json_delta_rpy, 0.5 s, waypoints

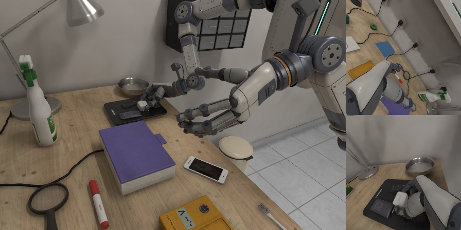R 376 -356 941, 79 2 -61, 1 -100 -1, 26, tips 16 17 124, 16 71 125, 6 45 65, -10 42 58, -22 41 53. L 460 71 1195, 58 -77 -27, -65 -63 42, 96, tips 15 12 123, 21 -106 124, 4 -106 125, -13 -107 122, -28 -104 102. Camera 673 358 1365, -44 -73 -52, -87 48 7

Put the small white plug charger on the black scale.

{"right": {"position": {"x": -0.1, "y": -0.1, "z": 0.0}, "grip": 0.36, "thumb": {"thumb_x": 0.2, "thumb_y": -6.7, "thumb_z": 0.0}, "index": {"index_x": -0.3, "index_y": 7.1, "index_z": 0.1}, "middle": {"middle_x": 0.0, "middle_y": 0.0, "middle_z": 1.0}, "ring": {"ring_x": 0.0, "ring_y": 0.0, "ring_z": 1.0}, "little": {"little_x": 0.0, "little_y": 0.0, "little_z": 1.0}}}
